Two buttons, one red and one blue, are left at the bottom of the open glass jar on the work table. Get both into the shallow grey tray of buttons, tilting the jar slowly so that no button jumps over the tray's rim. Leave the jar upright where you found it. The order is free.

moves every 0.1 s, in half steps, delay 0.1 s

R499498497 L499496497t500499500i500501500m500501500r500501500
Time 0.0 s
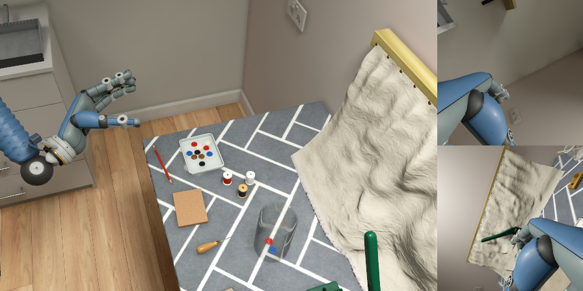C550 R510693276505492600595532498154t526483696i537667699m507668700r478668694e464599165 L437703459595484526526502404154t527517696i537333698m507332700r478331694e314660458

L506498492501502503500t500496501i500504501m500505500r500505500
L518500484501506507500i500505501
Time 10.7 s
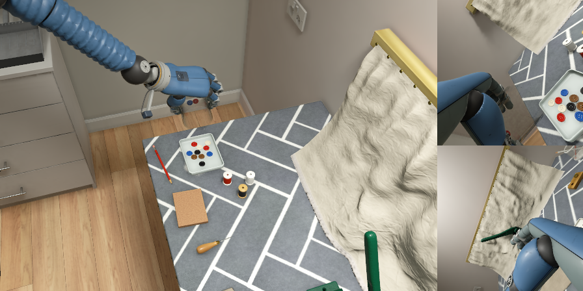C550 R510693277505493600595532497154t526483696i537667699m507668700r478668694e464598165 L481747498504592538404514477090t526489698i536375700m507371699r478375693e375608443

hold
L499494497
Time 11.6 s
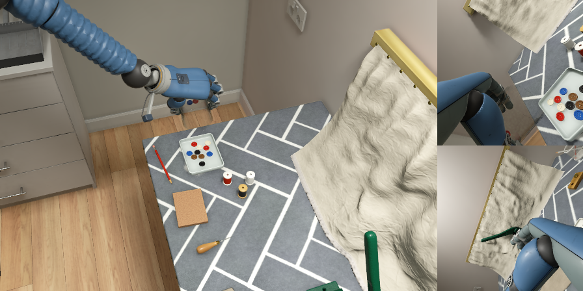C550 R510693277505493600595532497154t526483696i537667699m507668700r478668694e464598165 L481748498503590544404514478090t526489698i536375700m507371699r478375693e378609441

L502518481532500507500e571522463
L502512481530500507500
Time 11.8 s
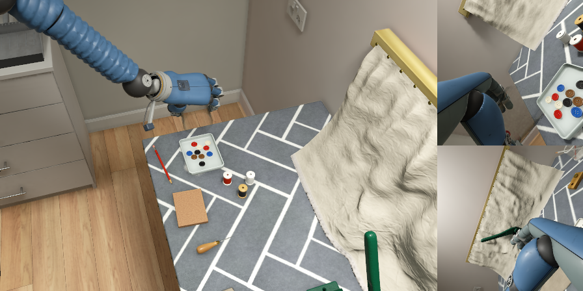C550 R510693277505493600595532497154t526483696i537667699m507668700r478668694e464598165 L482750497501586552403514479090t526489698i536375700m507371699r478375693e383610439

L502508481527500508500
L500502485521500507500
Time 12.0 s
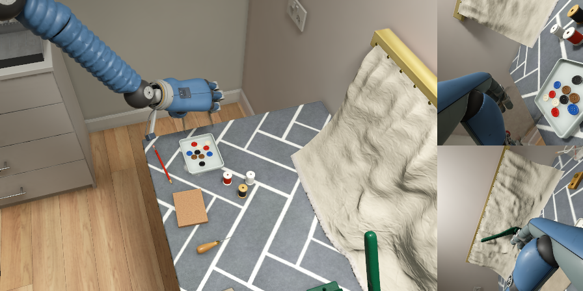C550 R510693277505493600595532497154t526483696i537667699m507668700r478668694e464598165 L482751496500581559403515480090t526489698i536375700m507371699r478375693e387611436

L499498487517500505500
L498496490511500505500
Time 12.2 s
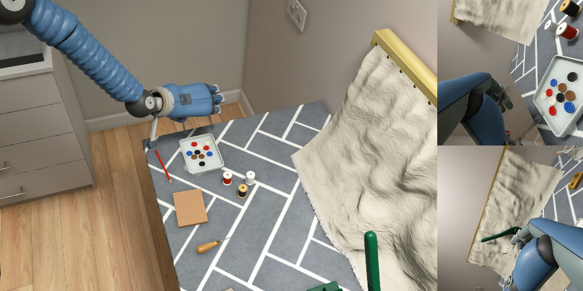C550 R510693277505493600595532497154t526483696i537667699m507668700r478668694e464598165 L482752495498577564403514481090t526489698i536375700m507371699r478375693e391611433

L500494491509500504500
L501492494
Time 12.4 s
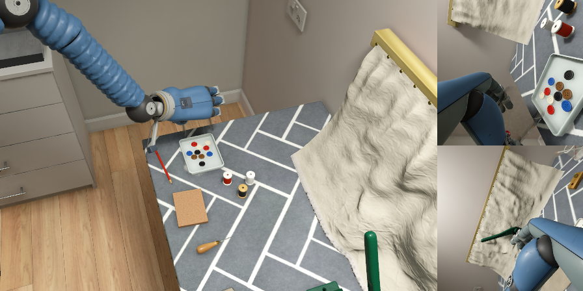C550 R510693277505493600595532497154t526483696i537667699m507668700r478668694e464598165 L482752495498575567403514481090t526489698i536375700m507371699r478375693e393611432

L501492494505500502500
L498492495
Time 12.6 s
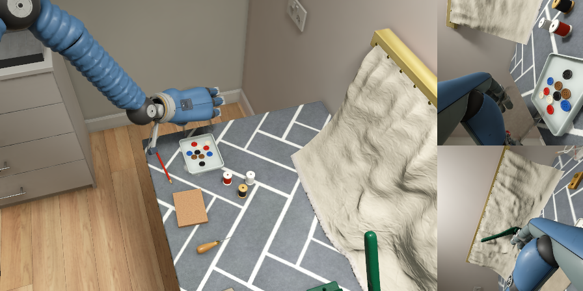C550 R510693276505493600595532497154t526483696i537667699m507668700r478668694e464598165 L482751494497573568403513481090t526489698i536375700m507371699r478375693e394611431

L498492495504500502500
L498492495504500502500
